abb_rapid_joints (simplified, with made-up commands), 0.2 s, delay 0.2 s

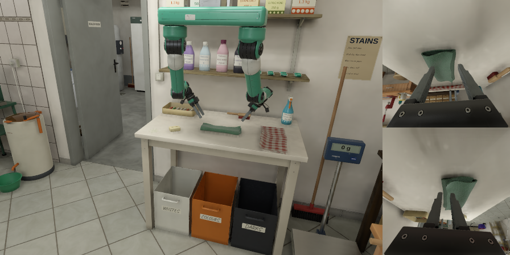R joints 13 24 67 -147 97 80, 383 -152 89, 1 55 -84, -100 0 -1, 20. L joints 14 15 80 -146 100 84, 348 146 89, 3 -56 -83, 100 5 0, 60. Torso joints 519. Base. Camera -1289 -367 666, 88 32 -37, 35 -94 2
T_ROB_R: MoveAbsJ [12.6,24.4,66.6,-147.5,97.3,79.5], v10, fine, tool0;
T_ROB_R: g_MoveTo 19.5;
T_ROB_L: MoveAbsJ [13.7,15.5,79.8,-145.7,100.2,83.9], v10, fine, tool0;
T_ROB_L: g_MoveTo 59.6;
Set_torso [519.1];
Set_base [0.0,0.0,0.0];

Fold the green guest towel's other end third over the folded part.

T_ROB_R: MoveAbsJ [11.1,23.6,67.7,-148.2,96.9,80.9], v30, fine, tool0;
T_ROB_R: g_MoveTo 8.5;
T_ROB_L: MoveAbsJ [13.8,15.7,79.5,-145.9,100.5,83.8], v10, fine, tool0;
